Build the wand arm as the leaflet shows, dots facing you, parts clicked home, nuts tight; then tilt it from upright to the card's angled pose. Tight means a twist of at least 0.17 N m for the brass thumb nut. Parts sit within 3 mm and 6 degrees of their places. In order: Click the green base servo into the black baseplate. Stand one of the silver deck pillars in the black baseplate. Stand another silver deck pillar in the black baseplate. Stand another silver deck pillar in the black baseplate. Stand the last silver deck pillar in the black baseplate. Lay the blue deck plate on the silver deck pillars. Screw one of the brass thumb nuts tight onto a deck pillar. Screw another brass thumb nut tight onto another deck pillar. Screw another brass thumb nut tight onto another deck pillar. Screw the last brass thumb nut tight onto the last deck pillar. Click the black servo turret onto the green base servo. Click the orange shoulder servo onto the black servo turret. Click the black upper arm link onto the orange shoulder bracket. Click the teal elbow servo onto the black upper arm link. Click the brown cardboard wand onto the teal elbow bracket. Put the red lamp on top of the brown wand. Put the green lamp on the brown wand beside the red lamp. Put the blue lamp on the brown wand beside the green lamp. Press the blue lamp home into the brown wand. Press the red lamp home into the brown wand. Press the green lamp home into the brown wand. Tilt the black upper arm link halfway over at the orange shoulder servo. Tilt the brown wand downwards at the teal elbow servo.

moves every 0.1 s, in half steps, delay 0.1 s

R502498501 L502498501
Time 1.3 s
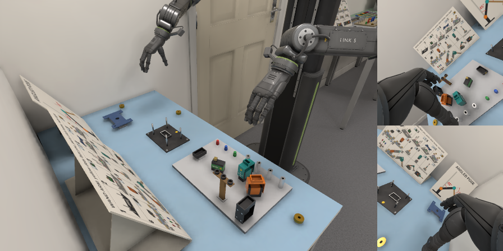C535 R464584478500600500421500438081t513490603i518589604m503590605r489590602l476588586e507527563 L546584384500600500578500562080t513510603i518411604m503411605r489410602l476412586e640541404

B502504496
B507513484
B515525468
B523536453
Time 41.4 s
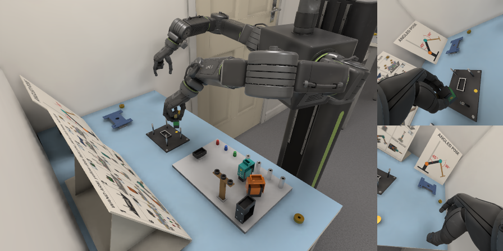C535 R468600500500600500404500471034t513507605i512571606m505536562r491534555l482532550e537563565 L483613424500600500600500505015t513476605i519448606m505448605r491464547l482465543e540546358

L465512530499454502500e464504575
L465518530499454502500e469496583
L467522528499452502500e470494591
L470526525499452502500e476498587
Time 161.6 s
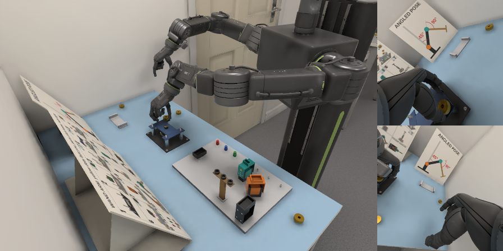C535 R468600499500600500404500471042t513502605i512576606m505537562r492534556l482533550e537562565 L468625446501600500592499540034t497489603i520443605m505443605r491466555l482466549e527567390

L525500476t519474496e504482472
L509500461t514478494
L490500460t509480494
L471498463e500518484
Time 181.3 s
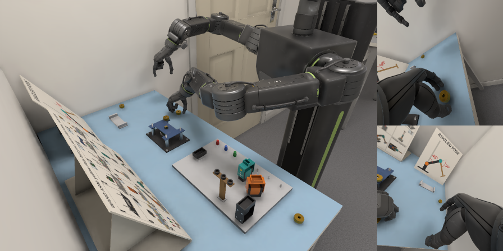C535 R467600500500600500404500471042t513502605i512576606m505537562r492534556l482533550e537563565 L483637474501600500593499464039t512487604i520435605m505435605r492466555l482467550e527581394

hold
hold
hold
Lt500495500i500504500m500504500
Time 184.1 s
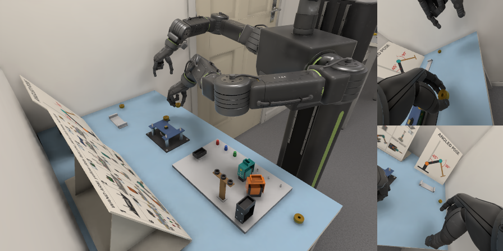C535 R467600500500600500404500471042t513502605i512576606m505537562r492534556l482533550e537563565 L485620462500600500599500486017t513476604i520446605m505447605r492466548l482466543e527571386

L514470377498448499500e527382447
L512476375498446499500e533384455
L513484373499446498500e537392463
L511492385499448498500e536406477
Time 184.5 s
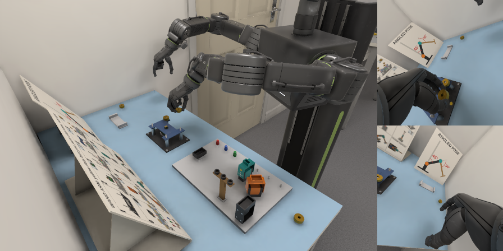C535 R468600500500600500404500471042t513502605i512576606m505537562r492534556l482533550e537564565 L486616443499600500599500515017t513476604i520446605m504447605r491465547l482465543e531553377

L510504405499454498500e527430491
L506514433498464499500e516456502
L504520462e504484507
L503522482e498500508
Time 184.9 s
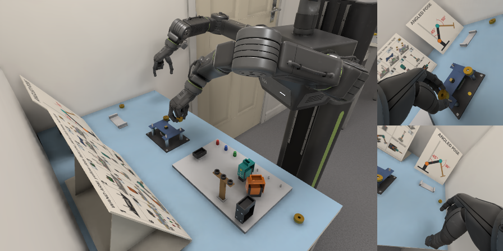C535 R468600500500600500404500471042t513502605i512576606m505537562r492534556l482533550e537563565 L488617428500600500593500538017t513476604i520446605m504447605r491465547l482465543e536540374

L502520492
L502514499t500486496r500499499
L502508499
hold
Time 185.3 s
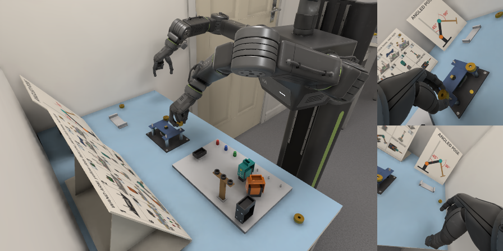C535 R467600500500600500404500471042t513502605i512576606m505537562r492534556l482533550e537564565 L488620427500600500592500540017t513476604i520446605m504447605r491465547l482465543e535540374

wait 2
L502500499
L502502499499500502500
L502508499
L502512499
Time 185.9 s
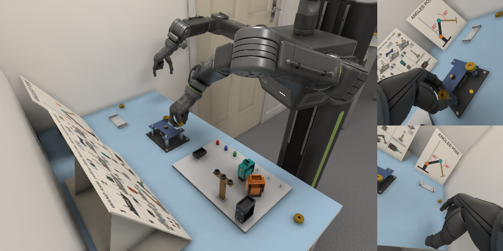C535 R467600500500600500404500471042t513502605i512576606m505537562r492534556l482533550e537564565 L488620427500600499592500540017t512476604i520446605m504447605r491465547l482465543e535541375

L502516499
L502516499
L502516499
L502514499502506501500
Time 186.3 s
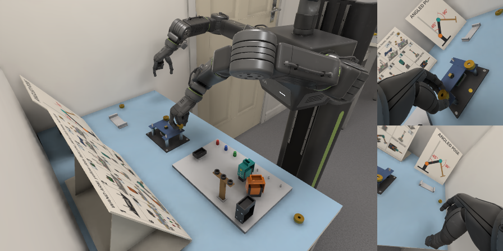C535 R467600500500600500404500471042t513502605i512576606m505537562r492534556l482533550e537564565 L488623427500600499592501540017t512476604i520446605m504447605r491465547l482465543e534542375

L502510501502546501500e509514461
L502504499500590500500e524518422
L502502499500626500500
L503500497500640500500e539506413
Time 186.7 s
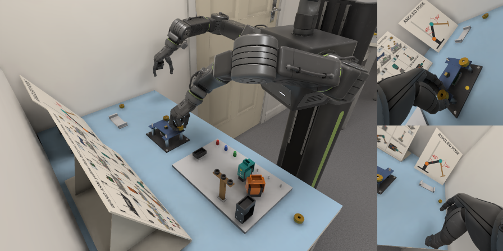C535 R468600500500600500404500471042t513502605i512576606m505537562r492534556l482533550e537564565 L488625427500600500598500522016t512476604i520447605m504447605r491465547l482465543e535544370

L502500499502628501500
L502500499502608501500t499486496m501506499r500499500
L502500499502590501500
L502500499501574502500
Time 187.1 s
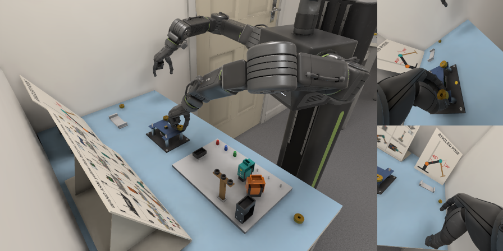C535 R467600500500600500404500471042t513502605i512576606m505537562r492534556l482533550e537563565 L488625427501600499588499452016t512476604i520447605m504447605r492464547l482465543e541543359

L501500498503548503500
Lt501487496m500508497
hold
L501500498500502500500
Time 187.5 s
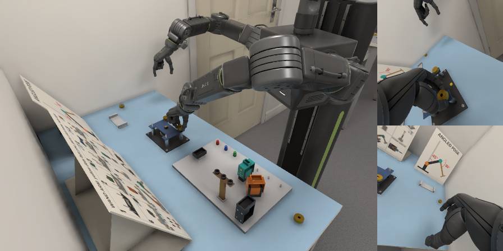C535 R468600500500600500404500471042t513502605i512576606m505537562r492534556l482533550e537563565 L488625427499600500568500427016t511476604i520447605m505446605r492464547l482465543e542542359

hold
hold
L484498498500488500500t501489497i499505499m500506498e495510505
L468498497502476499500t500495499i500502499m500503499e490518506
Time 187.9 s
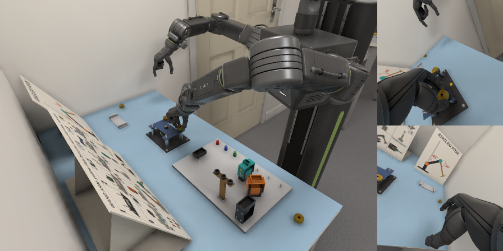C535 R468600500500600500404500471042t513502605i512576606m505537562r492534556l482533550e537563565 L488625427500600500567500426017t512476604i520447605m505447605r492464547l482465543e542542359

L455498504502462499500t499500500i500499500m500499500e483532508
L454498514502456501500t499499499i500498500m500495501e479530517
L470500531500450500500t501499500i500496501m500495501
L492498537499448502500i500498500
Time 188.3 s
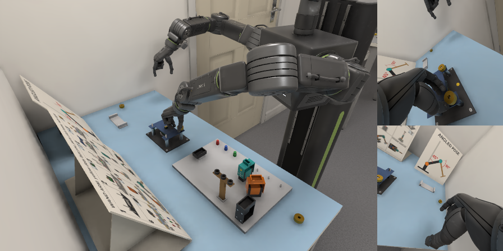C535 R467600499500600500404500471042t513502605i512576606m505537562r492534556l482533550e537564565 L482625427501600501579500438021t509480605i520447605m506447605r492464547l482465543e540545360

L517496530499448502500t502499500
L535496516501448502500t506500500
L543498495501448502500t508504501m500497501
L539500473500448500500t506508502
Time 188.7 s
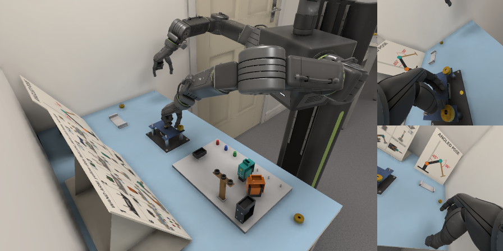C535 R467600500500600500404500471042t513502605i512576606m505537562r492534556l482533550e537564565 L482625432500600500593500462014t508471603i520445605m505445605r492464547l482465543e537546364

L524500457500448500500t503512502
L506500450500448500500t498513502e503498497
L484500454500448500500t494510501e495500509
L468500464498448499500t493505501e488504521
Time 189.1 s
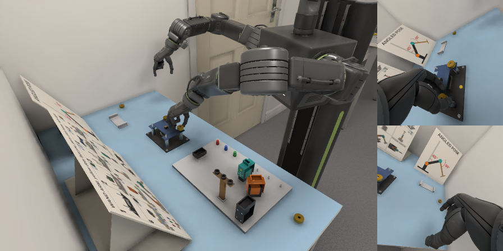C535 R468600500500600500404500471042t513502605i512576606m505537562r492534556l482533550e537564565 L486625428500600501600500490023t520480604i520445605m505444605r492464547l482465543e538547362

L460500487498448499500t493499500e478518535
L460500508498448499500t495494500
L481498524499448502500t498490499
L503498534499452502500t504488500
